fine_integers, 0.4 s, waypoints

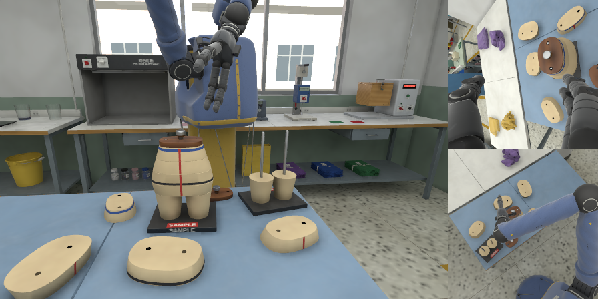R 769 -307 407, 42 -50 -76, -67 40 -63, 152, tips 0 -89 177, 15 87 178, -15 87 178. Base. Camera 1450 -513 445, -90 34 -29, 35 94 0
76913,-30748,40668,-12968,24955,-10154,15230,0,-8922,17689,1517,8706,17807,-1517,8732,17831,0,0,0

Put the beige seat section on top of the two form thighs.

79325,-45248,39911,-6402,25420,-8667,15180,0,-8922,17686,1517,8742,17795,-1517,8724,17837,7,-8,-3
